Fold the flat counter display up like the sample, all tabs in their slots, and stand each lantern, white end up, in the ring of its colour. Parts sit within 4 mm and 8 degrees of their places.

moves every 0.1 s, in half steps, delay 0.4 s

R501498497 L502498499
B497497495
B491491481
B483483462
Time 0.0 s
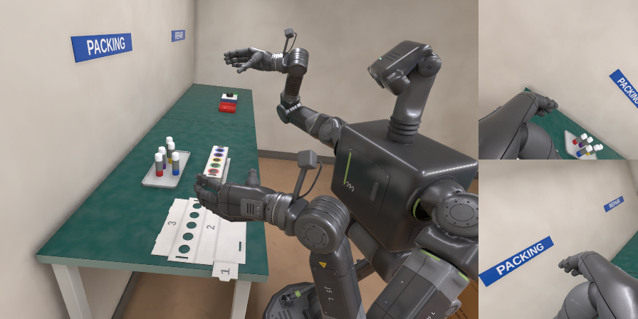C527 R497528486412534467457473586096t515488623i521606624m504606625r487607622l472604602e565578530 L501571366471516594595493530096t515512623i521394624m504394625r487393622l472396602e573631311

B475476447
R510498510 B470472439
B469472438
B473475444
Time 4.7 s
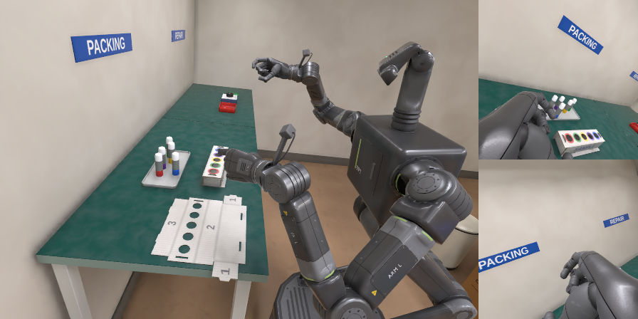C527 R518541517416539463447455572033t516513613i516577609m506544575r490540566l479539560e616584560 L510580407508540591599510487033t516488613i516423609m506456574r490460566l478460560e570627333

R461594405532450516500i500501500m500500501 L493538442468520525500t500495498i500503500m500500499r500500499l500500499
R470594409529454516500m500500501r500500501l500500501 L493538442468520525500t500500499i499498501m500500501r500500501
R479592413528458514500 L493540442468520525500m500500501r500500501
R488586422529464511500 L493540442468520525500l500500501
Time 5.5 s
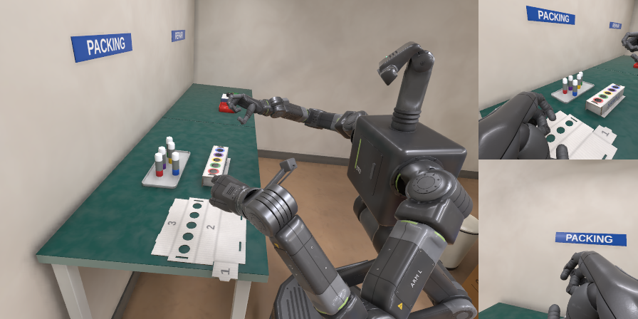C527 R501576480443548434432427505026t516519607i517575608m506544574r490540566l479539560e604592556 L506598383510577563585527454025t516481606i516425608m506456574r490460566l478461559e574620319

R503570427541478491500 L494542444467518523500
R505576419553476484500 L495546446469518522500
R509576417565474477500 L493550451470518519500
R515570421571472472500 L494558460474516515500
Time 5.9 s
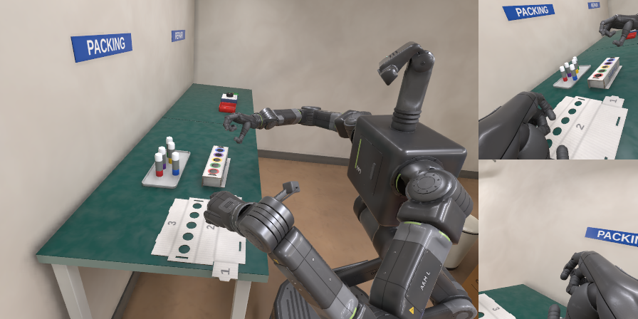C527 R500592466453559435436426479026t516519606i517575608m506544574r490540566l479539560e596588554 L504606371503590544573528437026t516482606i516425608m506456574r490460566l478461560e577618314

R516570434569474471500 L493562472480514509500
R512582456555478476500 L495566482486510503500
R505594476539482480500 L495562491491506500500
R499590494523488487500 L495552498493504499500
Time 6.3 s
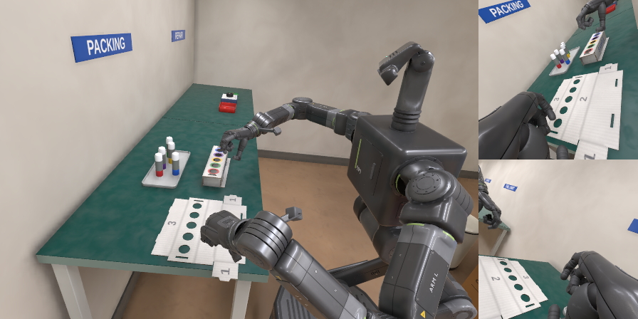C527 R501608452468582452436444447026t516519606i517575608m506544574r490540566l479539560e581578549 L503616359494597524560523423026t516482606i516425608m506456574r490460566l478460560e580616310

R497568502510494494500 L497536502495502498500
R497538504503498498500 L499516503
hold
hold
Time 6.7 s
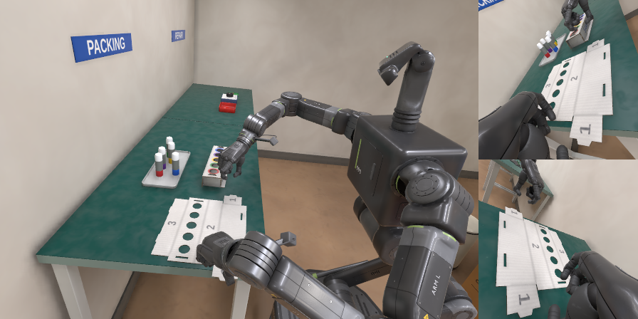C527 R504624444489598484441481422026t516519606i517575608m506544574r490540566l479539560e565573536 L501629355492599514553516417026t516482606i516425608m506456574r490460566l478460560e583618310

hold
hold
hold
L503496501
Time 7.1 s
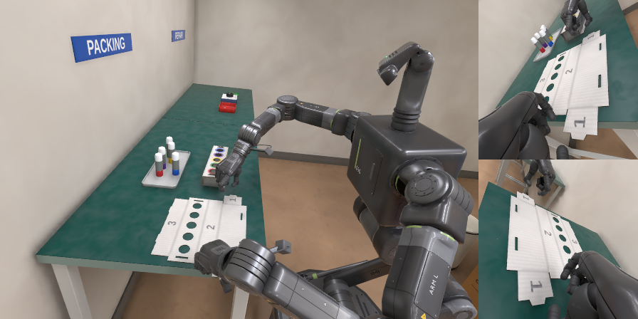C527 R503634444492599489442486419026t516519606i517575608m506544574r490540566l479539560e562576534 L500634355493599512553514416026t516482606i516425608m506456574r490460566l478460560e583619311

R502496503 L504494503
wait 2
R503496501
hold
R502498499
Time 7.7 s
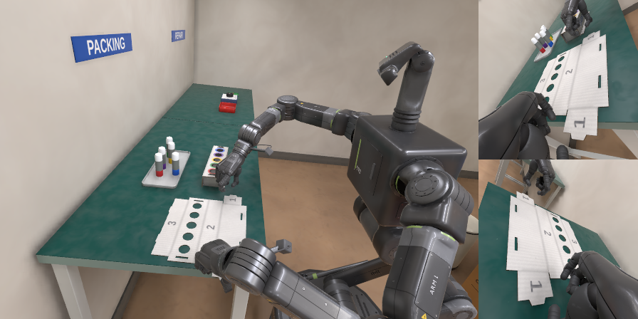C527 R503634444492599489442486419026t516519606i517575608m506544574r490540566l479539560e562576534 L501634355493599512553514416026t516482606i516425608m506456574r490460566l478460560e583619311

R503512498500498500500 L503510505500502500500
R504528495 L503524510500504500500
R506540494500496500500 L505534513500506500500
R503540494500496500500 L505534513
R504530495500496500500 L504524511500504500500
hold
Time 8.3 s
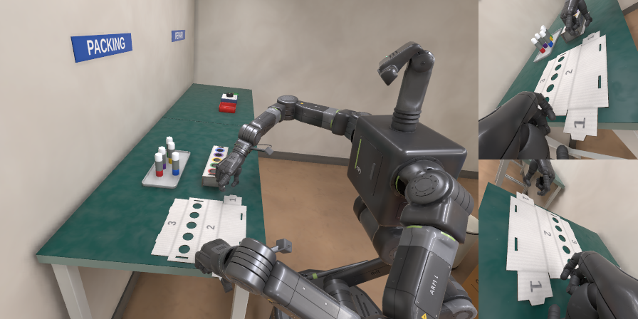C527 R503634444492599489443486419026t516519606i517575608m506544574r490540566l479539560e562576534 L501634355493599512553514416026t516482606i516425608m506456574r490460566l478460560e583619311

hold
Rt501499501
hold
hold
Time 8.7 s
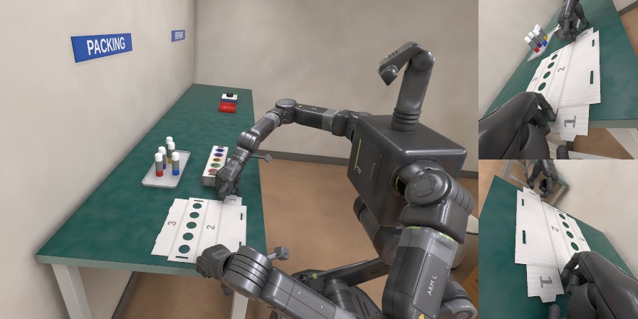C527 R504641443493599488444486418026t516519606i517575608m506544574r490540566l479539560e562580533 L501640357493599512550514415026t516482606i516425608m506456574r490460566l478460560e584622312

R503504496498504501500t501499501 L502498503500496500500
R502500492498508501500 L500500509500492500500
R501500486 L502500512
R502500483500502500500 L503498514
R505496488508496493500t502499500 L503490510491502496500t501500500
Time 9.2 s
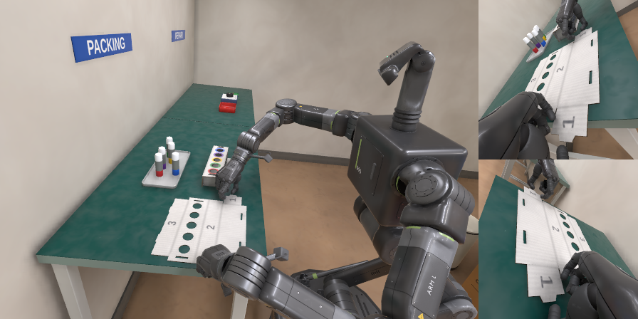C527 R504641443492599489445487418026t516519606i517575608m506544574r490540566l479539560e561580532 L501641358493599512549514414026t516482606i516425608m506456574r490460566l478460560e584622313

R504490491515492489500 L502486508483508491500
R504488491522488486500 L502484508476512486500
R504484491523488485500t503502499 L505486509474512487500
R503476489508498493500e485474481 L504478511491504496500t501498500
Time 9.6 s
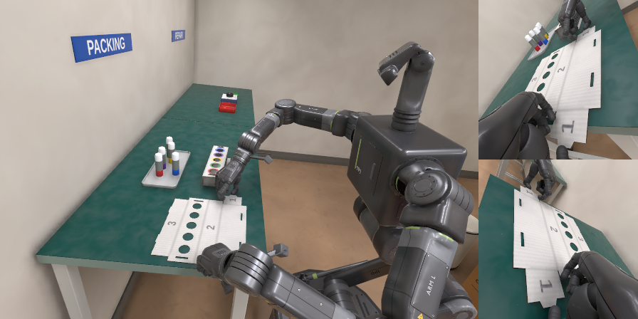C527 R503641441492599489442486420027t515518607i517575608m506544574r490540566l479539560e561580531 L501641359493599512552514416026t516482606i516425608m506456574r490460566l478460560e584623313

R501464486488508507500t503503499 L503468514510492506500
R502458478478512514500t502503499 L504460523523488512500t502497499
R501456470478512514500t503504498 L503458530523488512500
R500462459485510511500t503505498 L502464540517490509500t504497499
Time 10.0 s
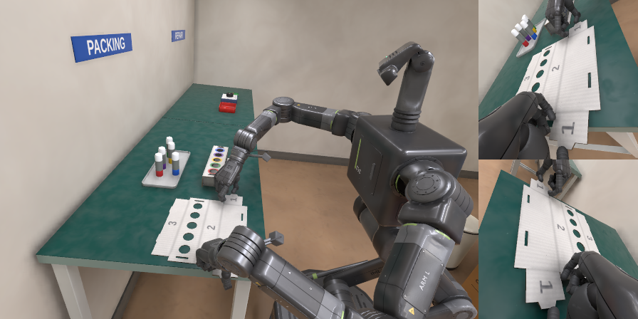C527 R504640440501600502447502415028t516516607i517575608m506544574r490540566l479539560e556576526 L502639360501600498548498412027t516483607i516425608m506456574r490460566l478460560e578618314

R500474450490510506500 L499476548509490504500t504497499e493516520
R498492444495512503500t503504499 L500494553505490502500t504497499
R496510443498516501500 L500504553503486501500
R494528439500522500500 L500514557500480500500t501499500
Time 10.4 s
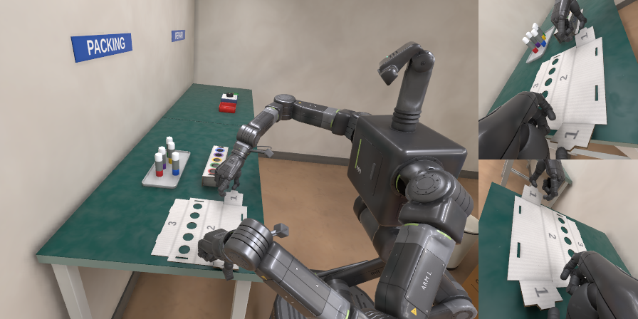C527 R504632438495600493443491419028t515516607i517575608m506544574r490540566l479539560e557574528 L502632363495600507552509415027t514483607i516425608m506456574r490460566l478460560e579619314

R494542439500526500500t500497501 L497524561500474500500
R495546446498524501500t499497501 L499538556500476500500t500500501
R498542460499520503500t498497501e482534455 L501542543501480502500t499500501
R501528477499512503500t498498501e489520472 L505530525501488502500
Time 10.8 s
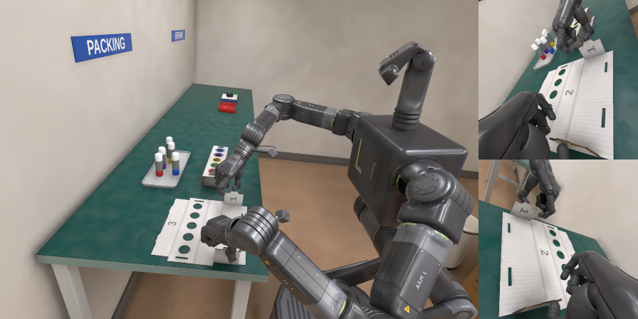C527 R503627428491599489437486424022t519523604i517575608m506544574r490540566l479539560e554573523 L501630372492599511558514420024t518480606i516425608m506456574r490460566l478460560e578622317

Rt498498501 Lt499501500
hold
hold
L501498502
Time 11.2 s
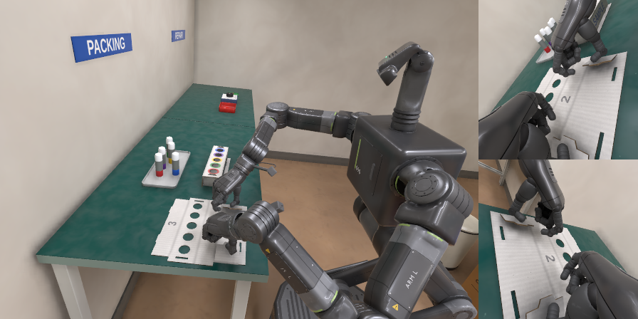C527 R502636418491599491427487433025t518520606i517575608m506544574r490540566l479539560e549580513 L501636382491599510569513429025t518480606i516425608m506456574r490460566l478460560e579628323

Lt499501501
hold
R501500502 Lt499501501
Rt500501500
Lt500502500
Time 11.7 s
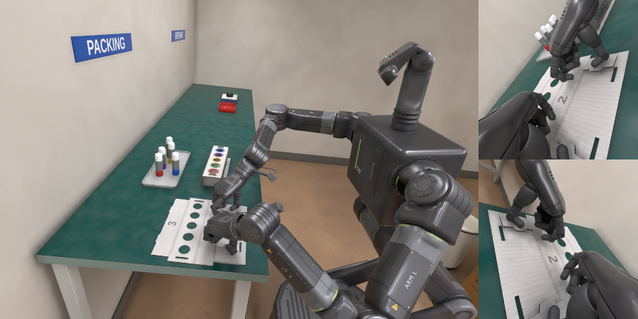C527 R502638416490599491425486436027t516518607i517575608m506544574r490540566l479539560e548581511 L501638384490599510571514431025t517481606i516425608m506456574r490460566l478460560e579629323

hold
hold
hold
hold
Lt501500500
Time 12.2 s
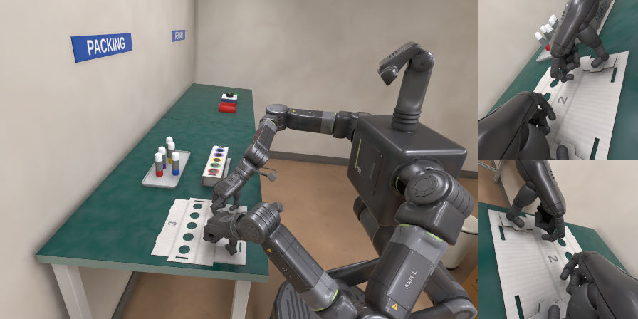C527 R501638416490599491425486436026t516519607i517575608m506544574r490540566l479539560e548581511 L501638384490599510571514431026t516482607i516425608m506456574r490460566l478460560e579629324

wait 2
R502494503 L502496499
R504480511500496500500 L501480490500504500500
R504464523500490500500 L502464478498510501500
R505454543500482500500 L503454460498518501500
R506458556500480500500 L504458445500520500500
R506472561500484500500 L502470442500516500500t499500500
R507488553 L501488449
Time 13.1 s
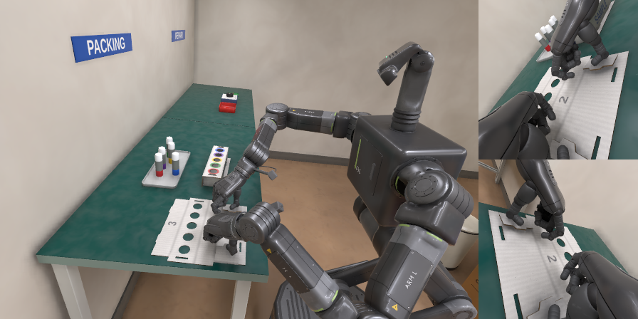C527 R502636417490599491426486434026t516519606i517575608m506544574r490540566l479539560e548580512 L501636383490599510570514430027t517482606i516425608m506456574r490460566l478460560e579628323

R505498534 L500496468
R503500514
hold
hold
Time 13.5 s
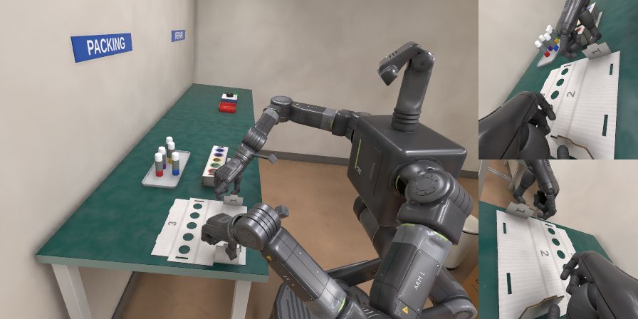C527 R502630426491599490433486427026t516519607i517575608m506544574r490540566l479539560e553574521 L501630374491599511562514423027t517482606i516425608m506456574r490460566l478460560e578623317

hold
hold
R520498503 L519500496500502500500
R537500505e511498515 L535502489
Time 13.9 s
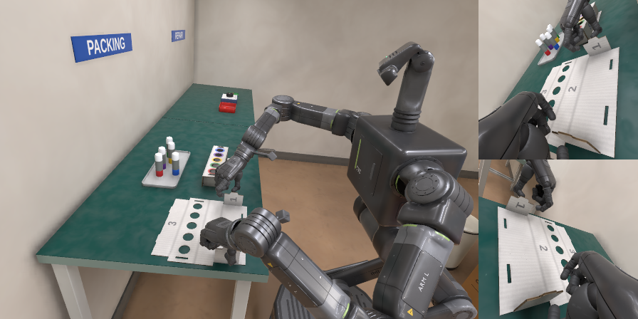C527 R503630430491599490434486426026t516519607i517575608m506544574r490540566l479539560e555574525 L501630369491599511561514422027t516482606i516425608m506456574r490460566l478460560e580622315

R548502508e513500520 L546504484
R546502509e514502517 L543502483
R532502512e514504517 L528502484
R515500515e512500514 L512498484
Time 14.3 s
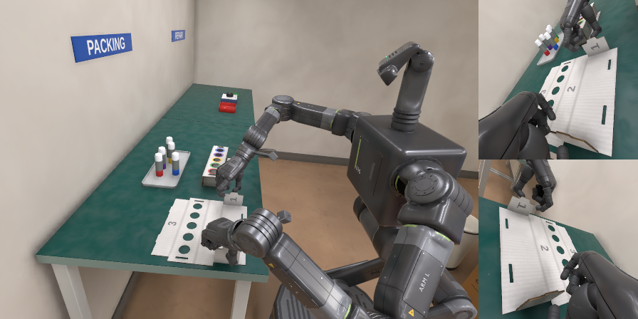C527 R504630430491599490434486426026t516519607i517575608m506544574r490540566l479539560e555574525 L502630369491599511561514422027t516482606i516425608m506456574r490460566l478460560e580622315

R504500511
R503496505 L501494497
R502480495 L502480508
R502464487 L503464514
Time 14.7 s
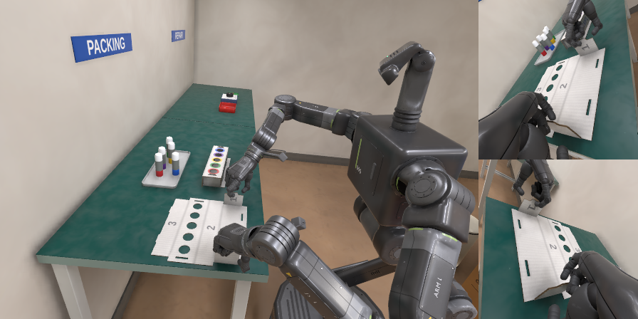C527 R512631432491599490434486426026t516519607i517575608m506544574r490540566l479539560e558575529 L510631366491599511561514422027t516482606i516425608m506456574r490460566l478460560e588622311

R502468487 L502468512
hold
hold
hold
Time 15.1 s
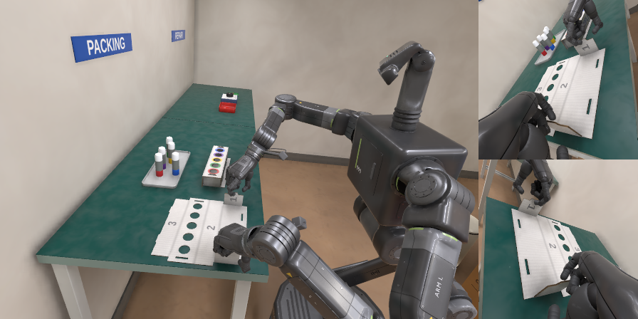C527 R512630433491599490434486426026t516519607i517575608m506544574r490540566l479539560e559574530 L509630365492599511561514422027t516482606i516425608m506456574r490460566l478460560e588621310

hold
R501514502 L503512501e503512505
R503528505 L502526499
R503528510 L502526495
R503512514 L500512488
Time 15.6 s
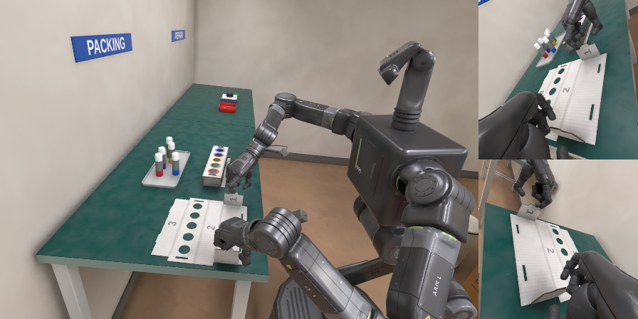C527 R512626431491599490434486426026t516519607i517575608m506544574r490540566l479539560e558572529 L510626367492599511561514422027t516482606i516425608m506456574r490460566l478460560e585620310

R502502512 L501504490
R503496505 L503496496
R502480495 L502480508
R499464487e492478490 L502464515
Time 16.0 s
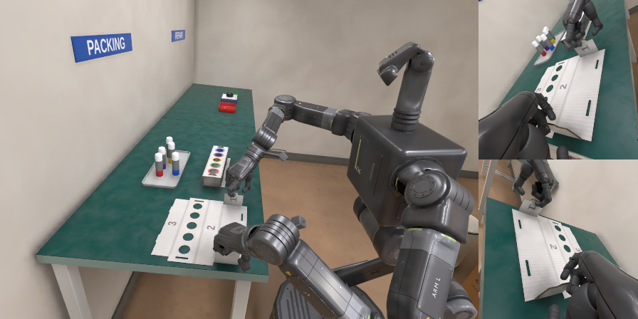C527 R512631432491599490434486426026t516519607i517575608m506544574r490540566l479539560e558575529 L509630366492599511561514422027t516482606i516425608m506456574r490460566l478460560e587622311

R500468488e493478492 L502470512
L503484505
hold
L501496502
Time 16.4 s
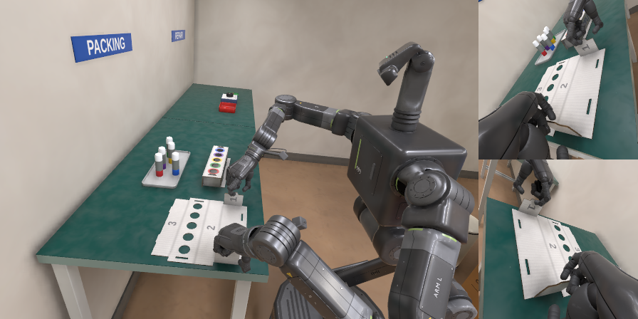C527 R512629433491599490434486426026t516519607i517575608m506544574r490540566l479539560e559575530 L510629366492599511561514422027t516482606i516425608m506456574r490460566l478460560e587622310

hold
R503488501 L501486502
R501472502 L499462503
R499460494498506501500 L479452512498496497500
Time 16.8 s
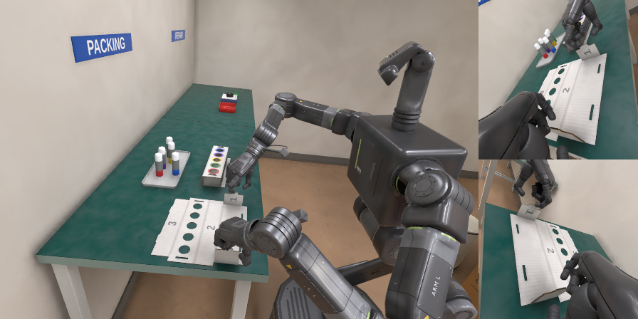C527 R512626432491599490434486426026t516519607i517575608m506544574r490540566l479539560e558572529 L510626367492599511561514422027t516482606i516425608m506456574r490460566l478460560e585621311

R494460481497514504500 L446462526494488494500
R488474466497522504500 L416484538491482491500
R483496461497526504500 L400500542490478490500
R483512457497528504500 L396512544489478488500
R484516454496528505500 L396516544489476488500
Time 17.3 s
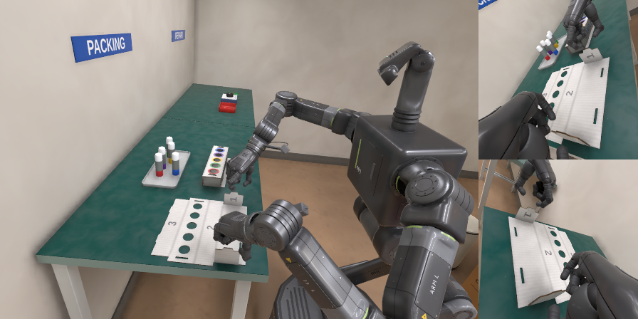C527 R512622431491599490433486427026t516519607i517575608m506544574r490540566l479539560e558570529 L508621367492599510561513422027t516482606i516425608m506456574r490460566l478460560e581618311

R482520448497528506500e465522437 L397516546488476491500
R479530445497528506500e465526425 L396516544488476491500
R476540440497524504500e469532423 L402522546488480491500
R472546442498518501500e475536427 L411534545491482491500
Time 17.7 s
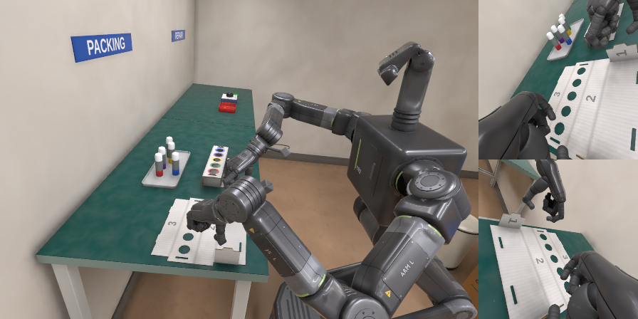C527 R509620424487599490422483439026t516519607i517575608m506544574r490540566l479539560e553571521 L490620374499600504572503430027t516482606i516425608m506456574r490460566l478460560e564613323

R475544450498512501500e480534436 L430544543492488493500
R480538461501508502500 L451550539494494497500
R488526475501506502500 L474540528495498498500
R495510487 L490522515
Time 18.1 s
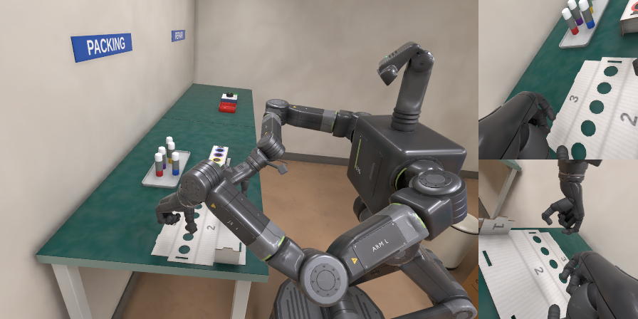C527 R504626413482598490413480455026t516519607i517575608m506544574r490540566l479539560e546576508 L470624382507600497581492442027t516482606i516425608m506456574r490460566l478460560e550605340

hold
hold
hold
hold
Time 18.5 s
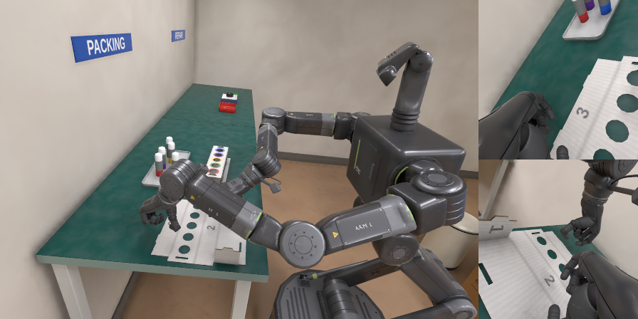C527 R500634405481598492410480460026t516519607i517575608m506544574r490540566l479539560e543582497 L460633389512599493583486447027t516482606i516425608m506456574r490460566l478460560e544600353

hold
Rt504502501i499503502m500500501
Rt526515504i499519507m499499515r500500505l500500501
Rt545535497i501542505m498529545r498510535l500500514
Rt546553483i505556491m498582543r493552553l492521540
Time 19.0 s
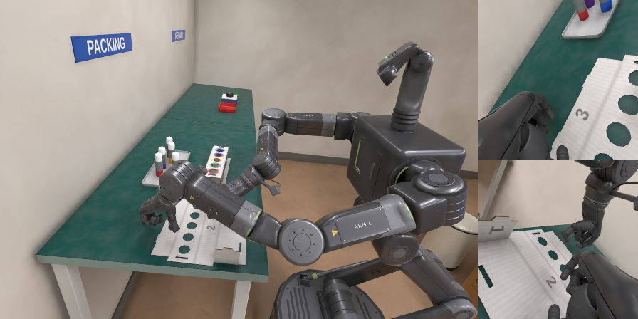C527 R499635404481598492410479461026t516519607i517575608m506544574r490540566l479539560e543582496 L459634390512599492584486447027t516482606i516425608m506456574r490460566l478460560e544600354

Rt524561469i508543485m499601513r493595529l483564536
Rt497553468i508523487m500575485r495587499l478580509
Rt488532479i506508494r499549482l486557487
Rt487513493i504504496m500510491r500516489l499521487
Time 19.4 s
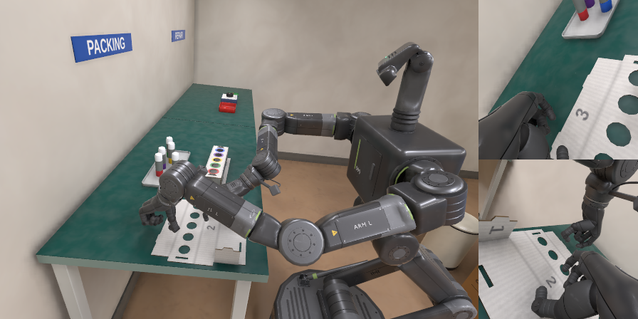C527 R499634404481598492410479461024t542533611i515596615m505546596r490539578l479538564e543582496 L459634390512599492584486447027t516482606i516425608m506456574r490460566l478460560e544600354

Rt492504500i502503497m500506493r500507494l503506494
R499508498r500506494l502505495 L503500501
R493526492498502501500 L503508501
R489546485499504503500 L503514501
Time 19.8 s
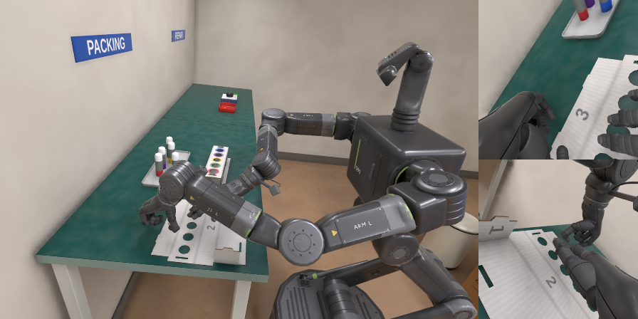C527 R499634404481598492410479461029t564600575i525641600m504647608r483636606l458615593e543582496 L459634390512599492584486447027t516482606i516425608m506456574r490460566l478460560e544600354

R486556483499506503500t501500500 L503518501
R489558488e503536476 L503516501
R494554494t499500500e505530484 L503516501
R500546500t497501500e507526492 L504516503
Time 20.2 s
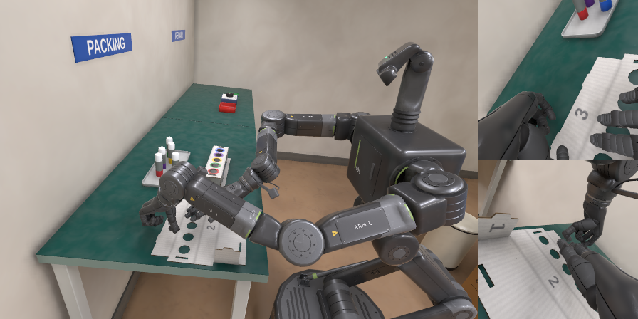C527 R498638403481598492410479462030t556604574i527644597m504653602r483645598l461622586e543584495 L459635390512599492584486447027t516482606i516425608m506456574r490460566l478460560e544600354

R503544501t496501500e508528493 L505518502
R504538503t499501500m501499502r500499501e504524495 L510514501
R501532502i500500499m501498503e502516495 L515508498
R501524502e500506496 L517498497
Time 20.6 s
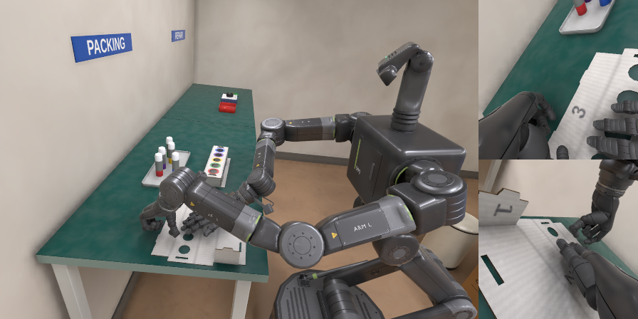C527 R496649401480598492409478464031t557603574i527644597m504654601r483645597l460623585e544590491 L459639390512599492584486447027t516482606i516425608m506456574r490460566l478460560e545602354

Ri500497503m501495507 L512488498
R502518503503500489500i501498503m501494508r500495506 L500486500i500503500
Rm502493509r500494507 L485488502i501505499
Ri501497504m502492510r500492509 L480498502i501506499
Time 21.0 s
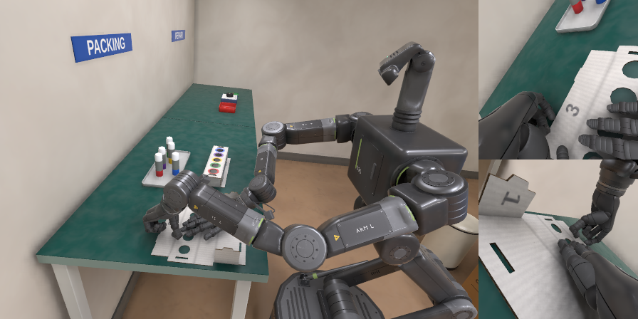C527 R496652401475596490411473464034t555604574i526646593m504659594r482649592l460624584e545595491 L461640390511599492584487447027t516482606i516423607m506456574r490460566l478460560e546604353

Ri500495506m502491511r500492510l499498502 L488510500i500502499
Ri500494507m501491512r500491511 L504514500i500499500
Rm501490512 L518508499
Ri500495506m502489513r500491510 L521498497499500498500
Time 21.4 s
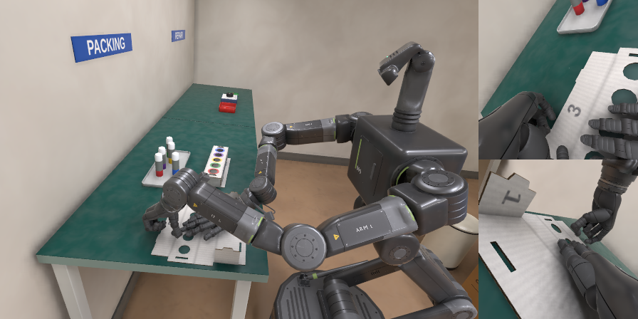C527 R496652401474596490411472464034t556604574i527646593m504659594r482649592l460624584e545595491 L461639390512599492584486447027t516482606i516424608m506456574r490460566l478460560e545603353

Ri500495506m502487515r500491510 L515490498497500495500
Rm502486515r500490510 L507486501495500491500
Rm502486515r500490510l500501500 L504482503495500491500i500504500
Rm502486514r500490510 L503482501i501506499
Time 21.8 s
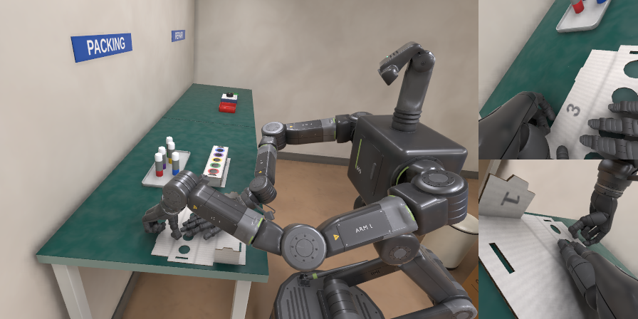C527 R496652401473596490411471464032t556604574i527645595m504658597r482648594l460622585e545595491 L461641390511599492584486447027t516482606i516425607m506456574r490460566l478460560e546604353

Rm502486514 L504480500498502497500
Rr500491510l501500500 L505482502i501507498
Ri500497503 L507480501i501508497
L512478500502500503500i502509496
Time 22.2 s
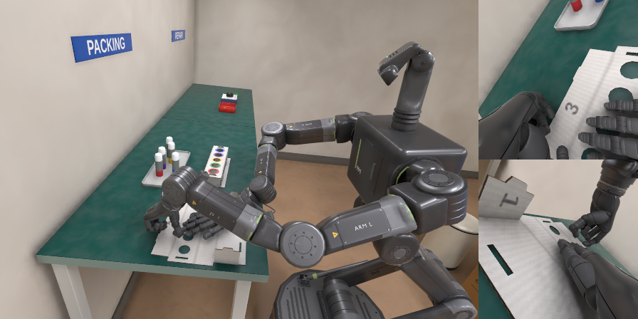C527 R495651401472595489411470464030t556604574i527643598m504656600r482645596l459623585e545595491 L462639390516598490583481448029t516482606i515420609m506456574r490460566l478460560e545602354

Ri500497502m502486514l500499500 L518474499508500510500i502510496
Rm502485514 L519476501509500511500i502512495
Ri500498502r500491509l500499500
Ri500497503m501485514l499503496 Li502513495
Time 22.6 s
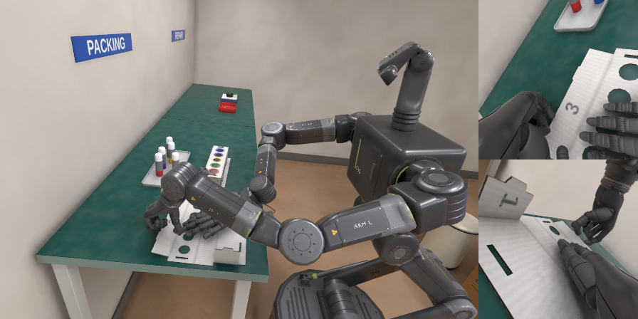C527 R495651401472595489411470464030t556604574i527643598m504655600r482645597l460622587e545595491 L463636390517598489583479448029t516482606i515420609m506456574r490460566l478460560e544600354

Rm501485515 Li502513495
Rl499504495 L505496502500502500500i502513495
Rm501484515l499503496 Li502513495
Rl500499500
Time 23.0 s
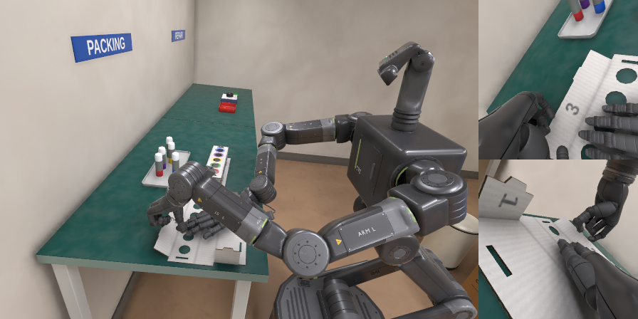C527 R495651401472595490411470464029t556604574i527642598m505654601r483645598l461620589e545595491 L464634390512599493584486448029t516482606i516421608m506456574r490460566l478460560e546604350

Li502512496
Ri500498502l500499501 L506498499
Rm501484515l499504495
Ri500499502 Li502511497
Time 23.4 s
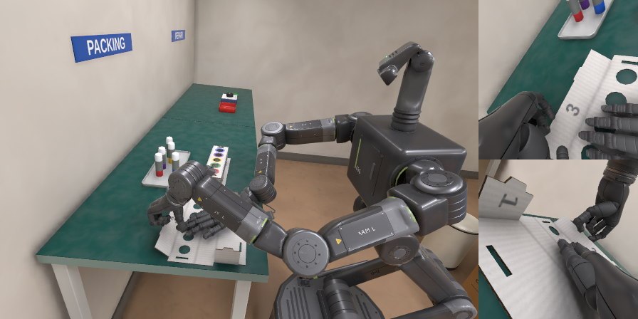C527 R495651401472595489412470464029t556604574i527641598m504654601r483645598l460622587e545595491 L464633390512599493584486448027t516482606i516424607m506456574r490460566l478460560e546604350

Rm501483515l499504494
R509526504i500500501m501483516l500499500 L512496498
R509522504i500501499r500492508 L524490498
R509520504 L537488496
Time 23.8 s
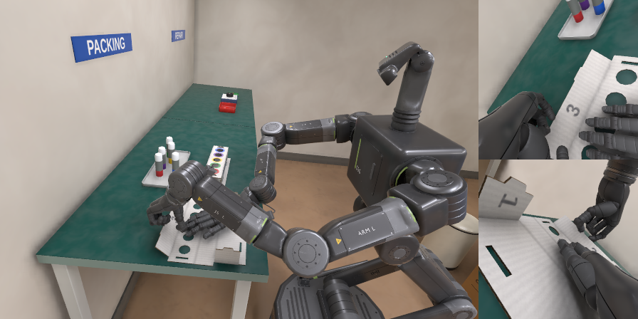C527 R495651401472595490412470464029t556604574i527641598m504654601r483644598l460620588e545595491 L464633390512599493584486447026t516482606i516425607m506456574r490460566l478460560e546604350

R509518504r499492507l499504495 L545492495i502510498
R509516504i500501499l499504494 L550500495
R507516505m501483516l499504494 L552508494i501508499
R507514505r500492508l500502497 L544506496
